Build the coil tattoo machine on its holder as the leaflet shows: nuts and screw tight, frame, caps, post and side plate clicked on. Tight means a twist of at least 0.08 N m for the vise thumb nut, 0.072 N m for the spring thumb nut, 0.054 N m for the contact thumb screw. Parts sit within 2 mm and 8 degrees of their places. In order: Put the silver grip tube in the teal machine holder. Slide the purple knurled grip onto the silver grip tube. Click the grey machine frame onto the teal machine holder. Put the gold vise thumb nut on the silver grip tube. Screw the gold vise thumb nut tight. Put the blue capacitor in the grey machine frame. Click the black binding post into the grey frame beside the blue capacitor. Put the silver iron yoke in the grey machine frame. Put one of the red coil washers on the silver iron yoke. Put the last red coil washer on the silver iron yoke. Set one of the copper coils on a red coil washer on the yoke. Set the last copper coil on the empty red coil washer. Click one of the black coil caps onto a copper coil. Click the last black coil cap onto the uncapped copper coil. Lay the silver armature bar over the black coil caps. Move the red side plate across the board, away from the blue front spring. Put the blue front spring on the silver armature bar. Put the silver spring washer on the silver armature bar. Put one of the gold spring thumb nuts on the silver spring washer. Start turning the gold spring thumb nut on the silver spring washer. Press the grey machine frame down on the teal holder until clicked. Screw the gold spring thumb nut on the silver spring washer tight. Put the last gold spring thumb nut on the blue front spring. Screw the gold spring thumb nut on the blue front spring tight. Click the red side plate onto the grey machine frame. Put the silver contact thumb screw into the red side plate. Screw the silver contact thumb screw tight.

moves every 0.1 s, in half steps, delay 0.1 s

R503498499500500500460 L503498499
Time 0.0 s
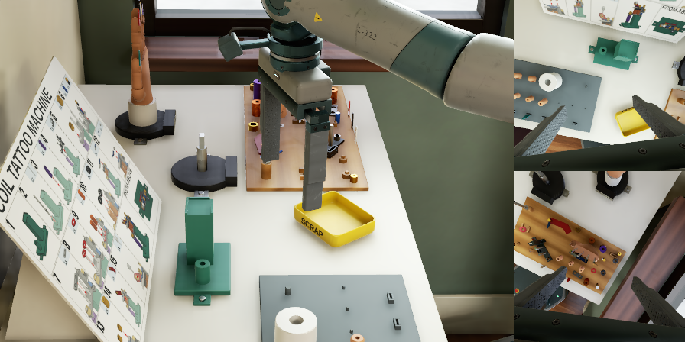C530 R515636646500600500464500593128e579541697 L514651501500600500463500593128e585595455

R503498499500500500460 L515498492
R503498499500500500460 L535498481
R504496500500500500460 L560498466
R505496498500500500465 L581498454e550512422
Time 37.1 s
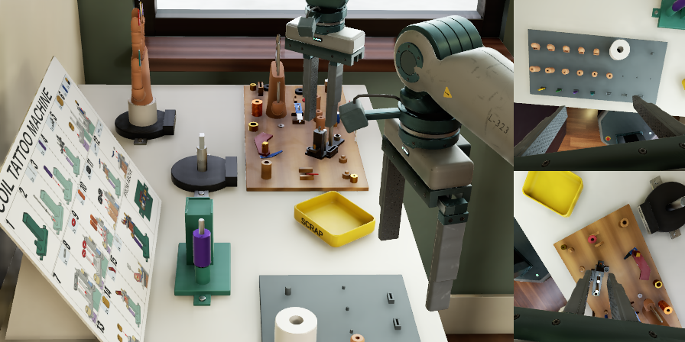C530 R532673589501600500418500557031e567602666 L547650451500600500475500597128e598597384

R503542499
R503548499
R503546499
R502538501
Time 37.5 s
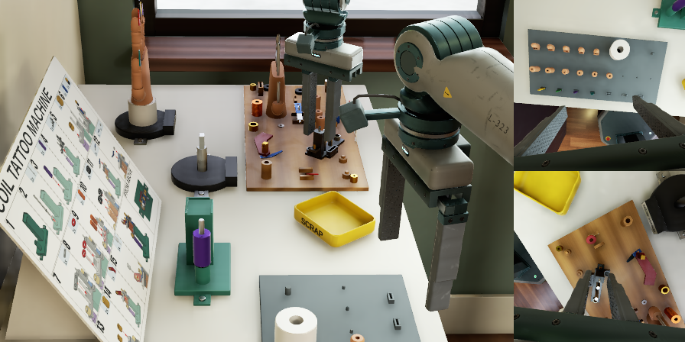C530 R532680589501600500418501557031e567605665 L547650451500600500475500597128e598597384

R503522499
hold
R503500499
hold
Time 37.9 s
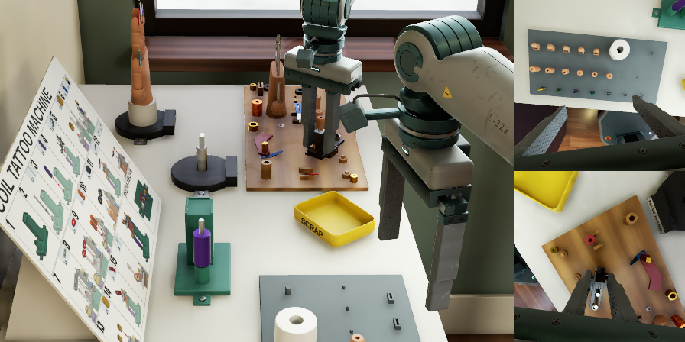C530 R532685589501600500418500557031e568607665 L547650451500600500475500597128e598597384

R502498501499500502469
hold
hold
hold
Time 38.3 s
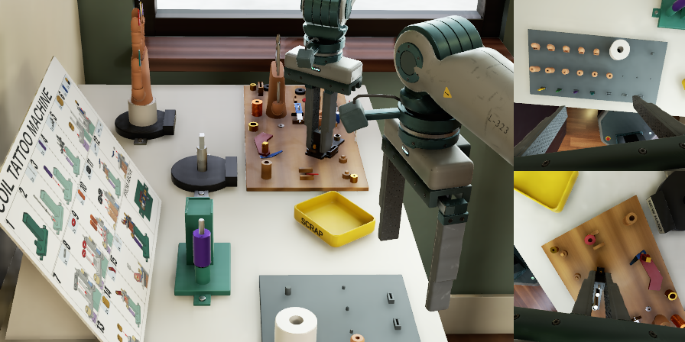C530 R532685589500600500418500557017e568607665 L547651451500600500475500597128e598597384

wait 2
R499486493500502500500
R493476486500506500500
R485470471500526500500
R477472460500546500500
R469470444500566500500
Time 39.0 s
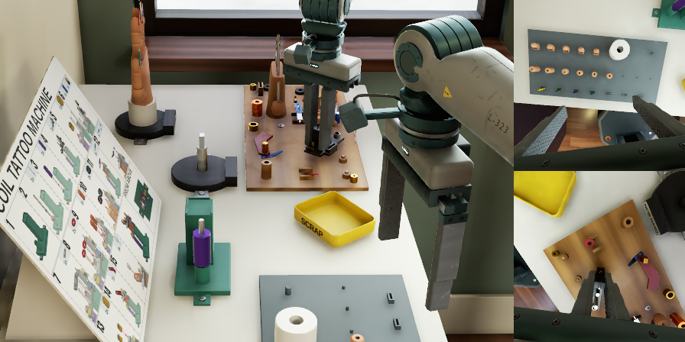C530 R530683587500600500421500561017e566607664 L547650451500600500475500597128e598597384

R463468432502576501500
R458466425502582501500
R456464424502582501500e441520424
R456464424500584500500
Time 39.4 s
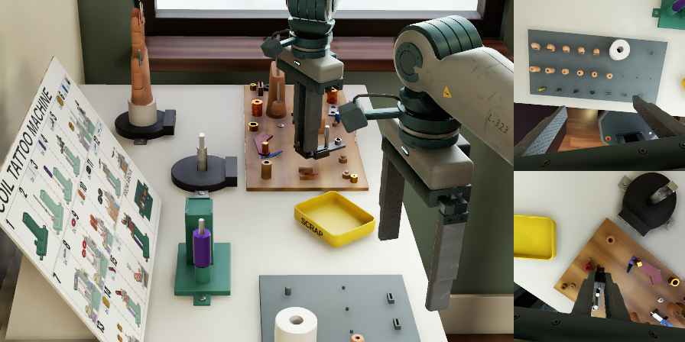C530 R524678576500600500454500589017e558612654 L547651451500600500475500597128e598597384

R456464424499584502500
R457466422499584502500
R457466422499582502500
R457466422499582502500e450498419
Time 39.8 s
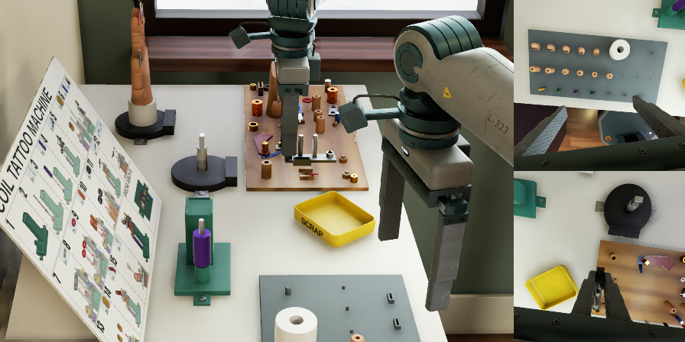C530 R516672562500600500505500600017e549615640 L547651451500600500475500597128e598597384

R458466425500584500500e449482421
R456464424500584500500e450470423
R456464424499584502500e452466422
R456466424499584502500e458470421
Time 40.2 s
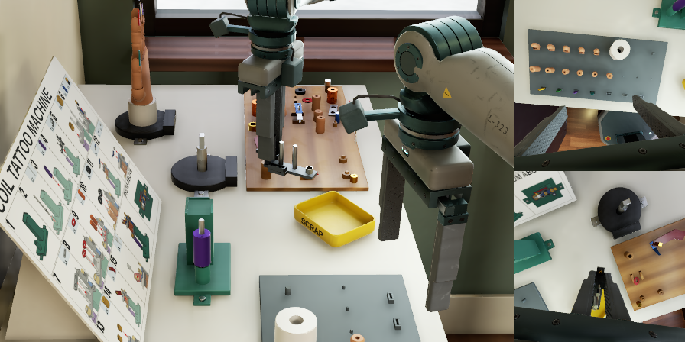C530 R507667549501600500554499584017e540613626 L547651451500600500475500597128e598597384

R458466425499584502500e461464424
R458464425499584502500e465468419
R459464428499582502500e470474418
R462470436499578502500e478486424
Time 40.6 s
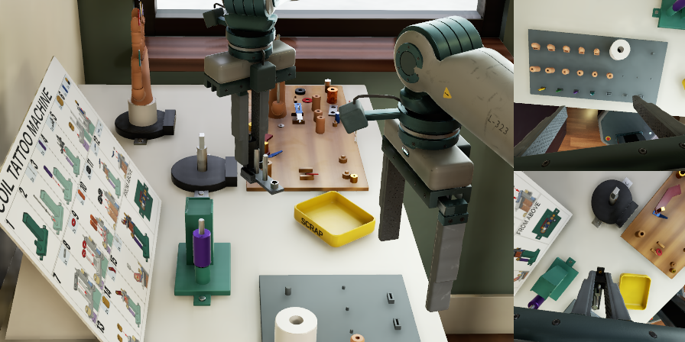C530 R499661535500600501589500546017e532607612 L547651451500600500475500597128e598597384

R465476444499572502500e484492431
R456482439499548502500e484486422
R446484432
R447488438499506502500
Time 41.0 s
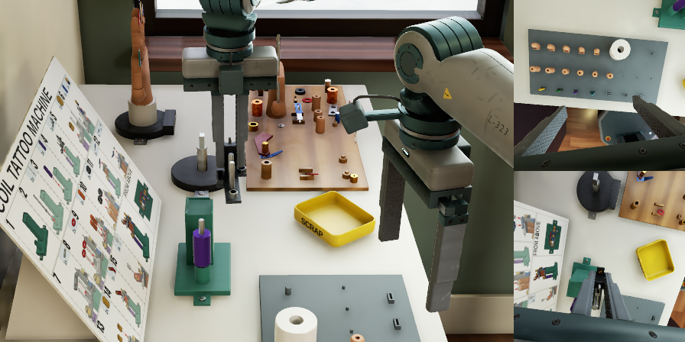C530 R492657524500600501600500505017e529605599 L547651451500600500475500597128e598597384

R459492452
R477496474
hold
hold
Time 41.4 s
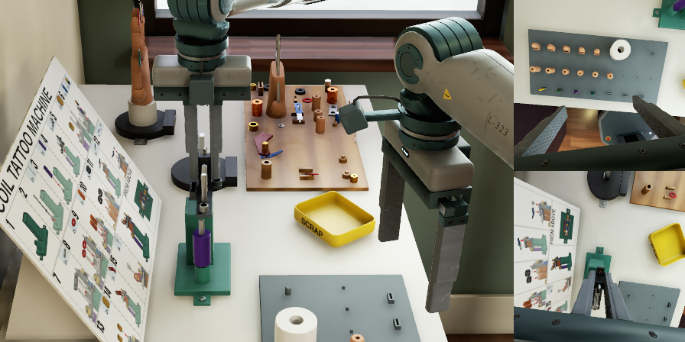C530 R484656514500600501600500502017e527602586 L547651451500600500475500597128e598597384

hold
hold
hold
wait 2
R501496503
